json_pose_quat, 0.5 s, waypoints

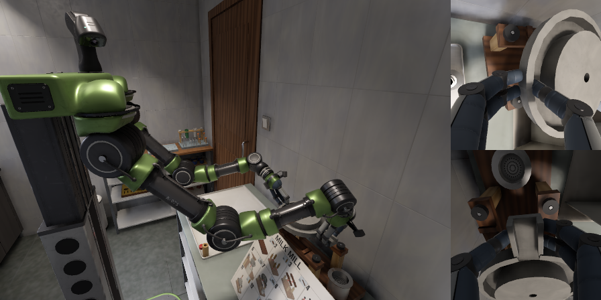R 716 -393 242, -1 19 -98, -100 -6 0, 33, tips 0 -25 144, 12 25 146, -12 25 146. L 703 -168 241, 33 -48 -81, -12 -87 48, 5, tips 0 10 144, 12 -12 146, -12 -12 146. Base. Camera 152 -795 805, 36 86 -36, 92 -39 -1
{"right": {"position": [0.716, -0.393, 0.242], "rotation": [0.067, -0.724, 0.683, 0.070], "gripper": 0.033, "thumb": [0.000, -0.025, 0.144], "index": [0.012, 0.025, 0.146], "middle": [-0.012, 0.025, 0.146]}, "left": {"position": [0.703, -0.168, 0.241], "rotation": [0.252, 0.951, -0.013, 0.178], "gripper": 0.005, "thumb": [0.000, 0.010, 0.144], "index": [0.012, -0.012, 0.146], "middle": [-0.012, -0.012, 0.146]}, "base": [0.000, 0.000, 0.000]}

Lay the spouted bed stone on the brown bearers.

{"right": {"position": [0.726, -0.405, 0.236], "rotation": [0.063, -0.724, 0.683, 0.073], "gripper": 0.018, "thumb": [0.000, 0.008, 0.129], "index": [0.012, -0.004, 0.134], "middle": [-0.012, -0.004, 0.133]}, "left": {"position": [0.710, -0.179, 0.236], "rotation": [0.252, 0.952, -0.012, 0.173], "gripper": 0.000, "thumb": [0.000, -0.020, 0.124], "index": [0.012, 0.015, 0.133], "middle": [-0.012, 0.019, 0.128]}}
